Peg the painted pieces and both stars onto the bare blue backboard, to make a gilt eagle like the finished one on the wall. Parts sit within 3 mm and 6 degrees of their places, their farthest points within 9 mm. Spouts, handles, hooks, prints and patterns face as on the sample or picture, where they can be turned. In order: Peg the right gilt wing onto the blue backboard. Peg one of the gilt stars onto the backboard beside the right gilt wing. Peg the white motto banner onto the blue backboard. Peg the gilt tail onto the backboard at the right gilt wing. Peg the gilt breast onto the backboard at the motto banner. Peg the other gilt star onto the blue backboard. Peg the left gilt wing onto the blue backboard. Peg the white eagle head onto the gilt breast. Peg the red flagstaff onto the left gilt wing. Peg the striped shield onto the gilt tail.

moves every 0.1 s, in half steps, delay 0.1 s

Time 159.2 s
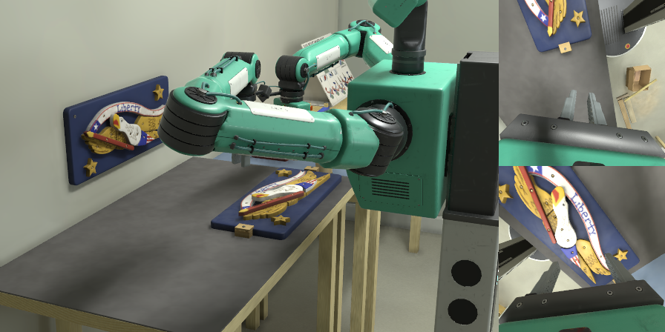C518 R523640735500600500448500585103e582574804 L495624638500600500567500426022e477576547

R412470501500534502500
R430476502500526502500
R454484502500518502500
R472490502500512500500
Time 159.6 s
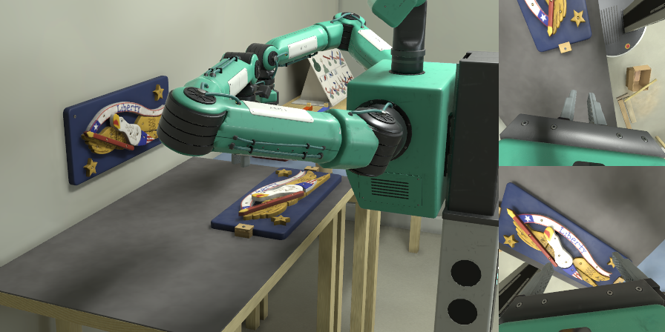C518 R505634736500600500469500595109e572570800 L495624638500600500567500426022e478576547

R488494501
R498496500500502502500
hold
hold
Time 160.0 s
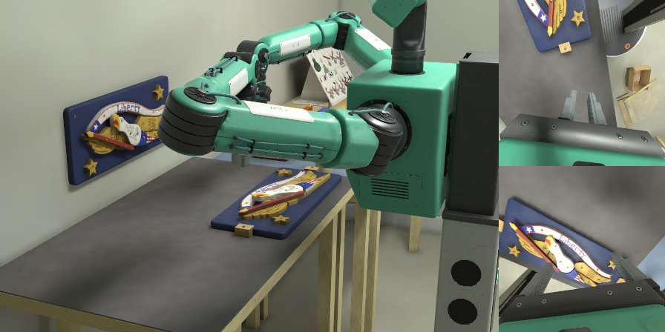C518 R503633736500600500473500596109e571570799 L495624638500600500567500426022e478576547

hold
R502500500
hold
hold
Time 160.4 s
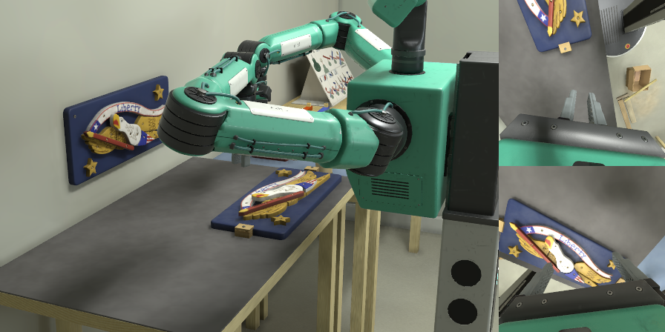C518 R503633736500600500473500596109e571570799 L495624638500600500567500426022e478576547

hold
hold
hold
hold
